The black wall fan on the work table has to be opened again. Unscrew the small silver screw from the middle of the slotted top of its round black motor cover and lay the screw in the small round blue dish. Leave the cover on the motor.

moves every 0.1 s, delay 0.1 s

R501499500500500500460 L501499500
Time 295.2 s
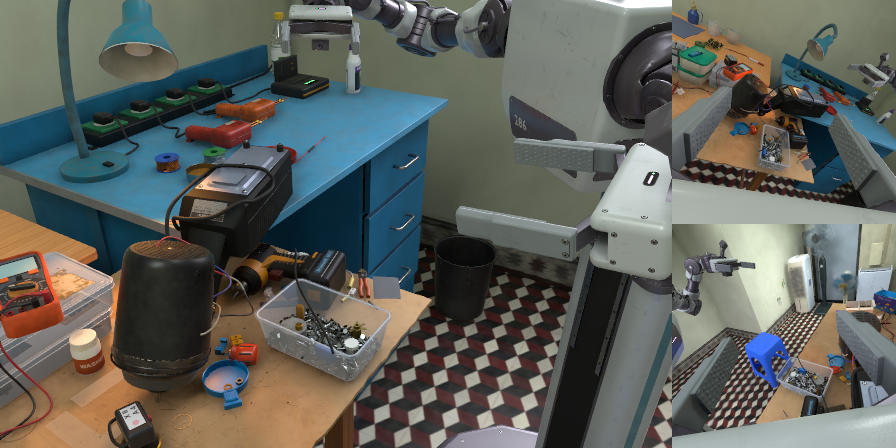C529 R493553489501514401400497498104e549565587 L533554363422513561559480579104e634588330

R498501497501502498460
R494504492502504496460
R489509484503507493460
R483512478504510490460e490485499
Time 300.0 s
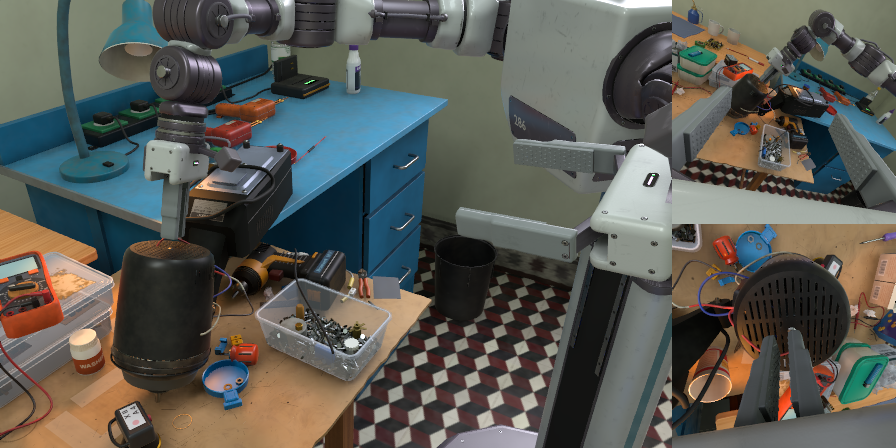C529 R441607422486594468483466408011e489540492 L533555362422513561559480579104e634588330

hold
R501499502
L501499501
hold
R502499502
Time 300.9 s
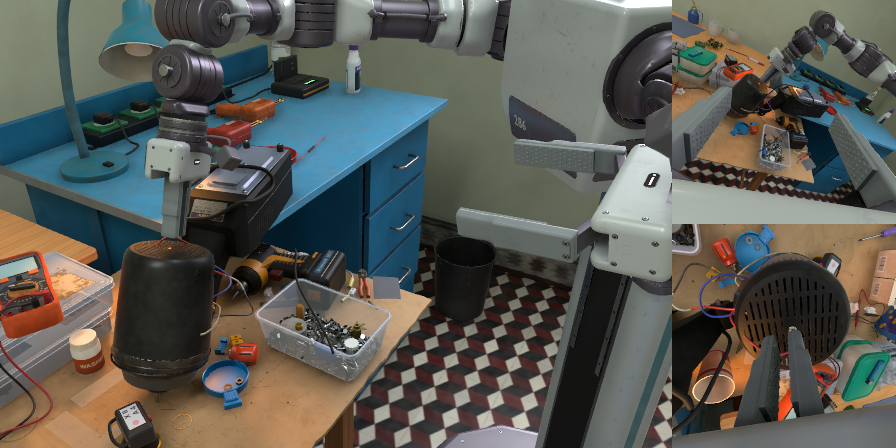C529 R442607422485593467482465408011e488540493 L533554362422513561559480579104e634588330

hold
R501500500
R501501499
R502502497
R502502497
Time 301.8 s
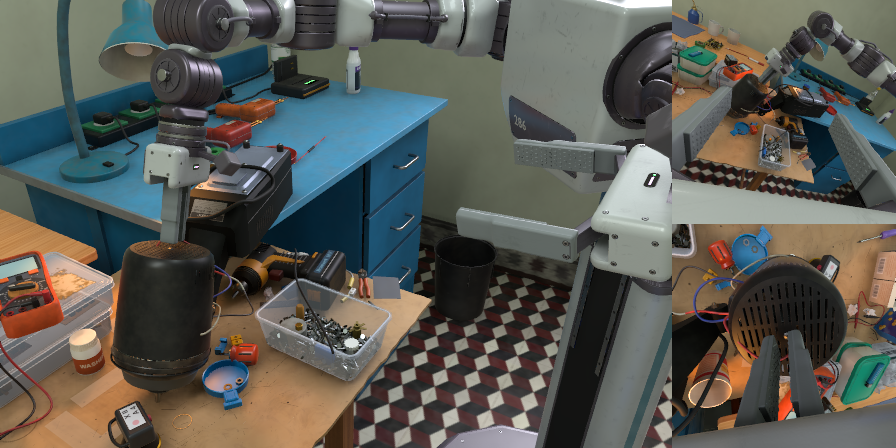C529 R442608420486594468482466408011e489540489 L533554362422513561559480579104e634588330

R501502497
R501503499
R501503500
R501502501
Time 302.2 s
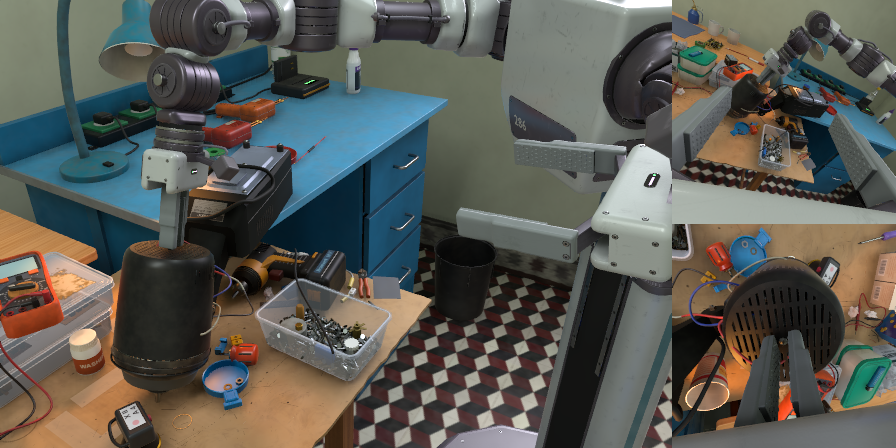C529 R441609419486594468482466408011e489541487 L533554362422513561559480579104e634588330

R501501500
hold
R501501501
hold
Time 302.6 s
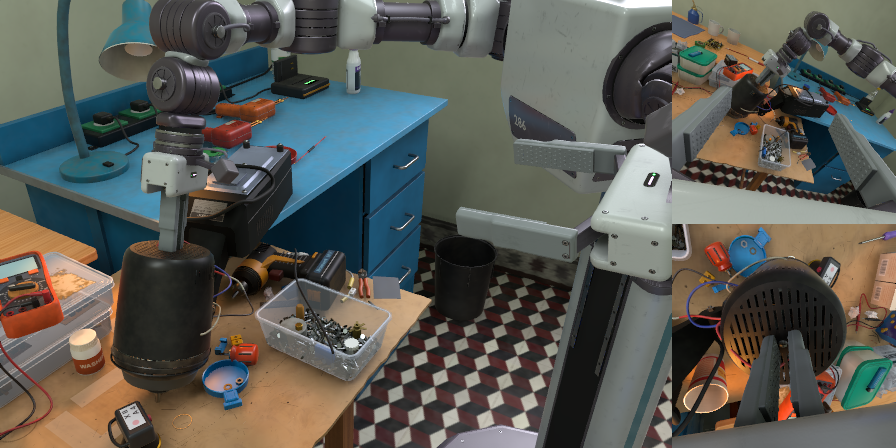C529 R441610418486594468482466408011e489541487 L533554362422513561559480579104e634588330

R501499502
hold
hold
R502499501
hold
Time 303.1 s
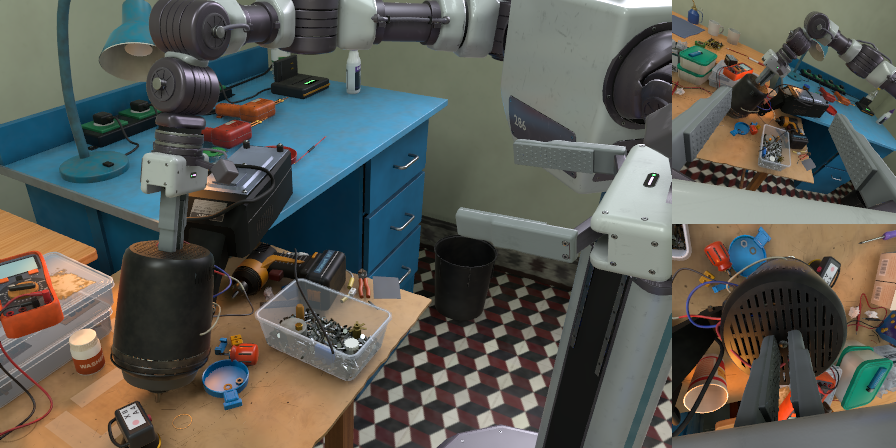C529 R441610418486594468482466408011e489541487 L533555362422513561559480579104e634588330

hold
hold
R501500502499500500500
R501500503499500500496
hold
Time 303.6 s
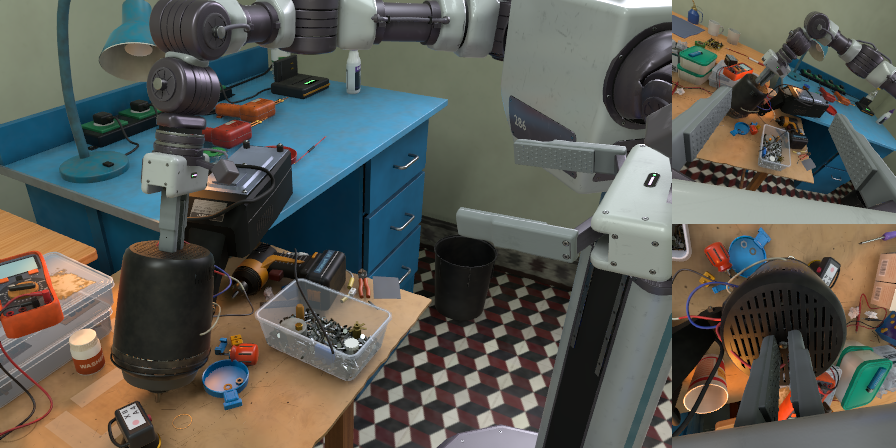C529 R441610418486594468482466408011e489541487 L533554362422513561559480579104e634588330

hold
hold
R501499502500496502500
R501499502503478508500
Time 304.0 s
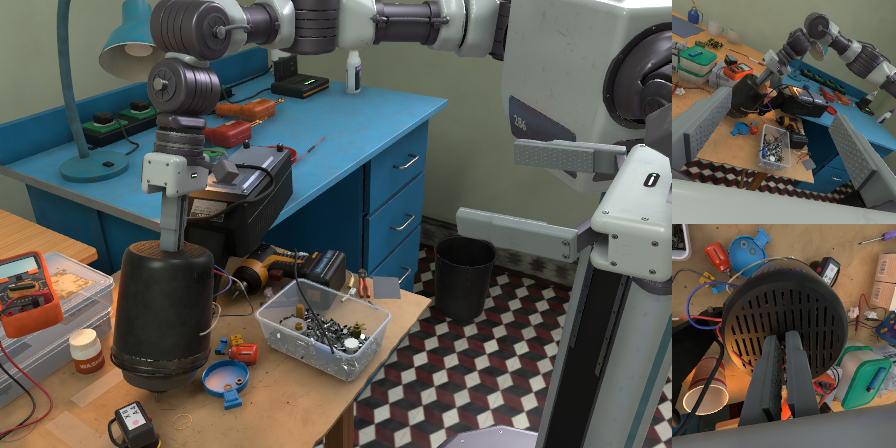C529 R441610418486594468483465408007e489542488 L533554362422513561559480579104e634588330

R501499502506458515500
R501499502508446519500
R501499502508444520500
R501499502509443520500
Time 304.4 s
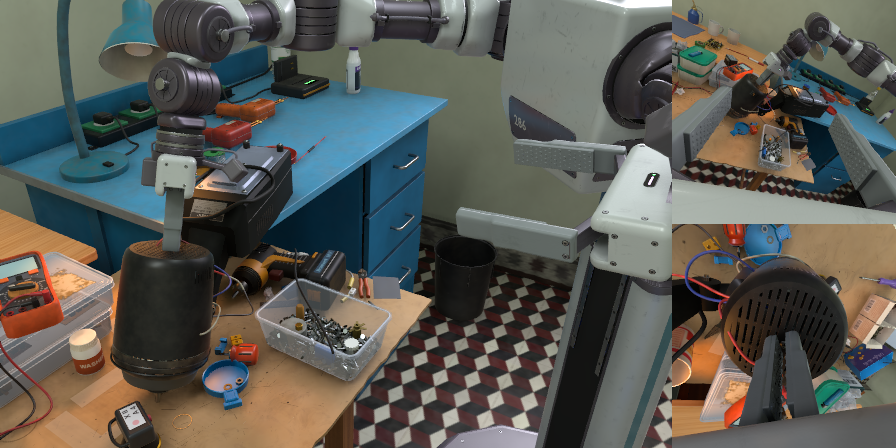C529 R441610418486593467541475412007e489539489 L533554362422513561559480579104e634588330

R501499501509443520500e503484497
R502499501509443520500
R502499501508445519500
R501499502506457515500
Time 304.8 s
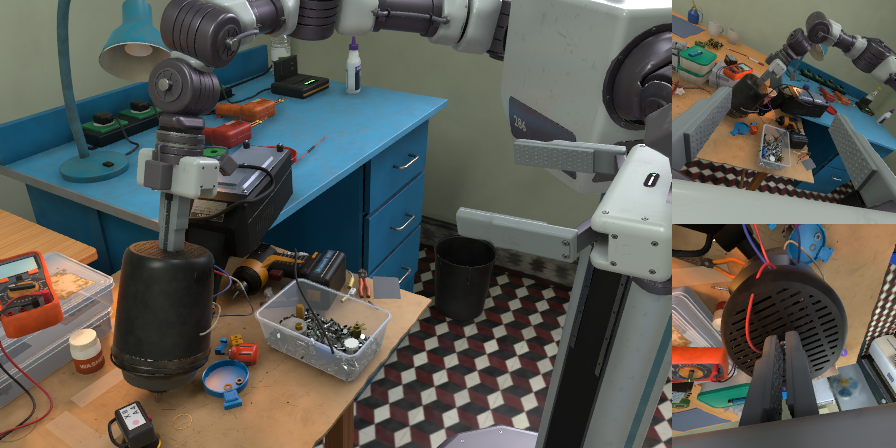C529 R441610418486593467594502466007e490533489 L533554362422513561559480579104e634588330

R501499502504470511500
R501499502503479508500
R501499502503481507500
R501499502503481506500
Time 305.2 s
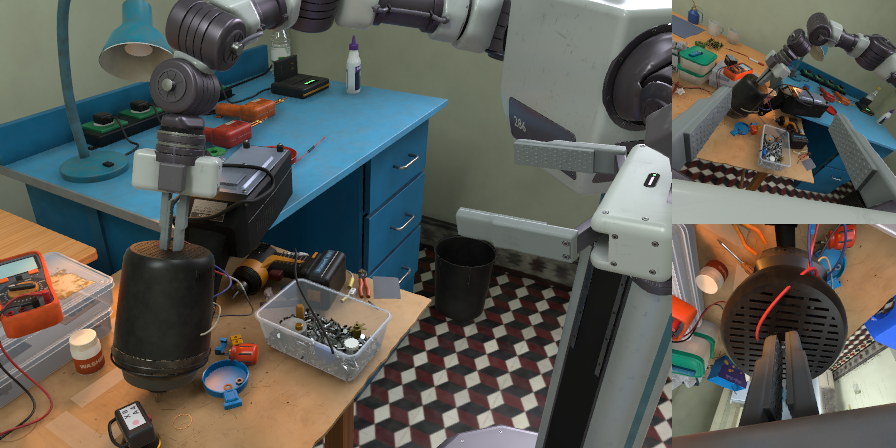C529 R441610418486593467599517504007e490531490 L533554362422513561559480579104e634588330

R501499502504479507500
R501498501505467512500
R501498501507453517500
R501498501508445520500e505483494
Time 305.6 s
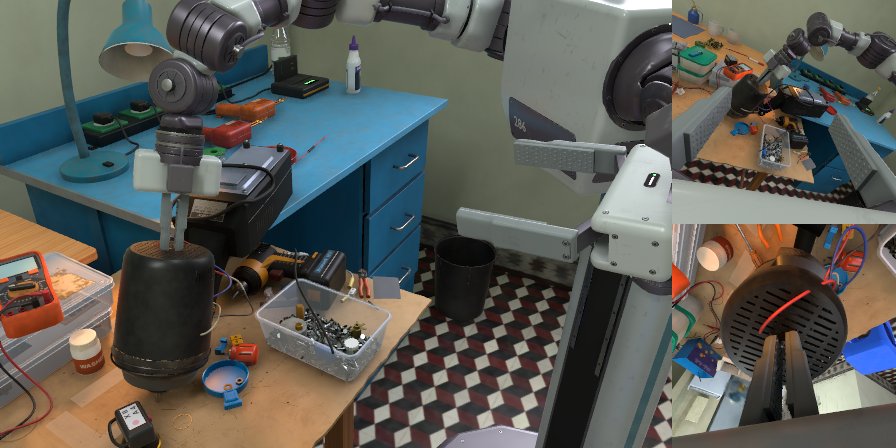C529 R441610418486593467589526536007e491529489 L533554362422513561559480579104e634588330

R502498502509443520500
R502498502509442520500
R501498502509442520500e502496496
R501498502508442521500e499502498
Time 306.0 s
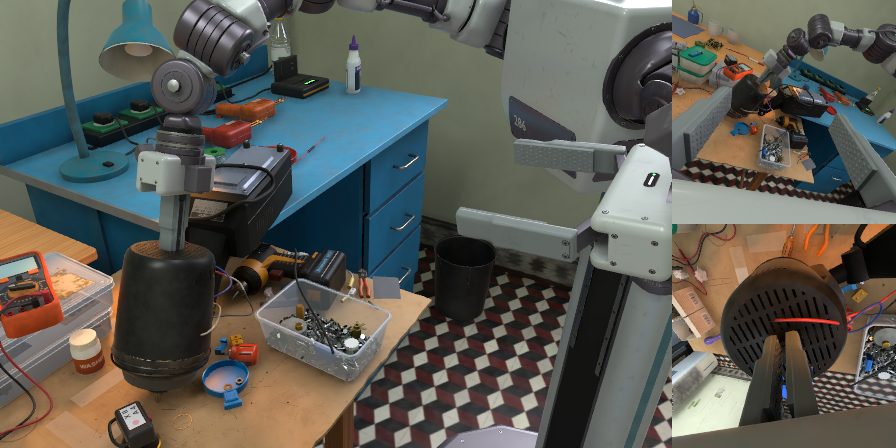C529 R441610418486594467531535588007e493523487 L533555362422513561559480579104e634588330

R501499502508443520500e499504499
R501499502508442520500e500502497
R501499502509442520500e501501497
R501499502509442521500e500502497
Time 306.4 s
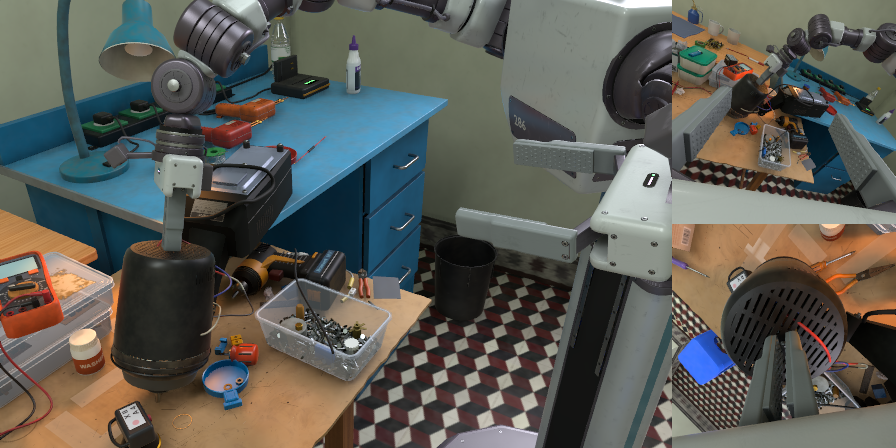C529 R441610418486593467442519579007e493522488 L533554362422513561559480579104e634588330

R501499503509443521500e500501498
R501499503508443520500e500501498
R501499503509442520500e501500497
R502499503509442520500e500502497
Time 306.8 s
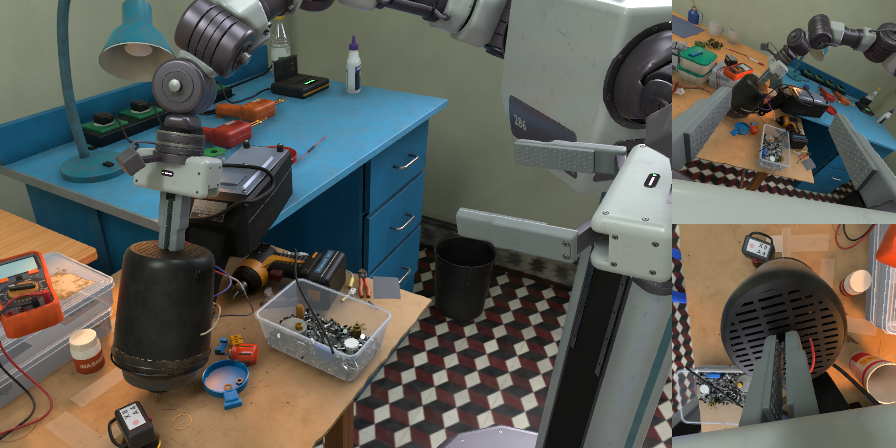C529 R441610418486593467403494524007e493522488 L533555362422513561559480579104e634588330

R502499502509443520500e500503497
R502499502509442520500
R501499503508446519505
R501499503506463513500
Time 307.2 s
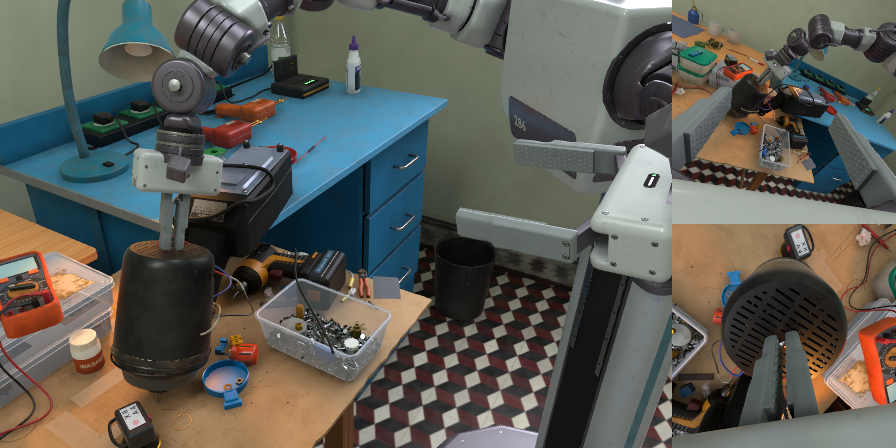C529 R441610418486593467420470449007e493522488 L533555362422513561559480579104e634588330

hold
hold
R501498501499501499500
R502495502498508497500
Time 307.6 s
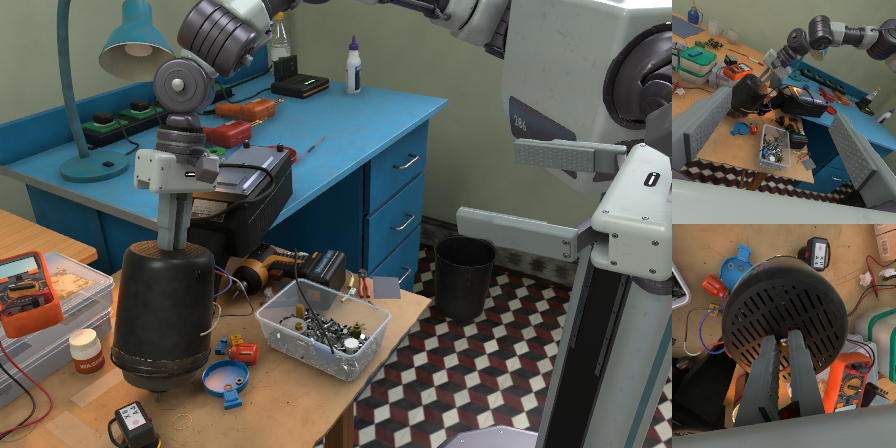C529 R441610419486593467444465425012e494520487 L533554362422513561559480579104e634588330

R502491504497517494500
R502492504495534488500
R502496503493548483500
R502499501492555481500
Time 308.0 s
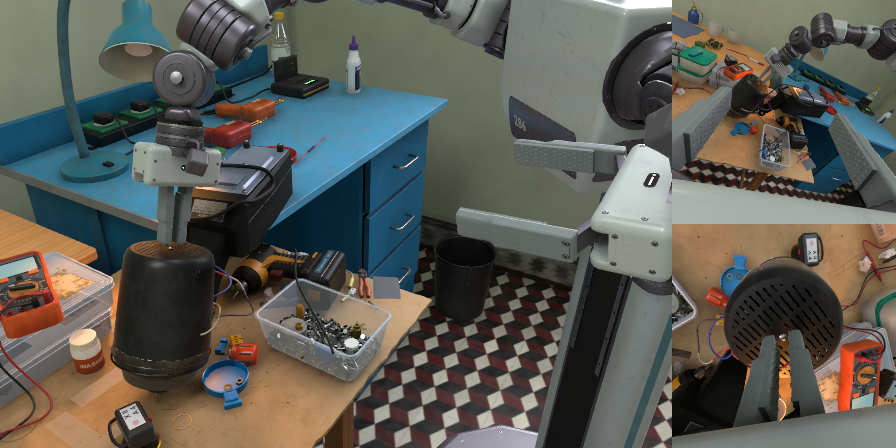C529 R442608419486593467420470448012e493521489 L533554362422513561559480579104e634588330

R501499501492556481500
R501500501491557480500
R501500502491558480500
R501499502491558480500
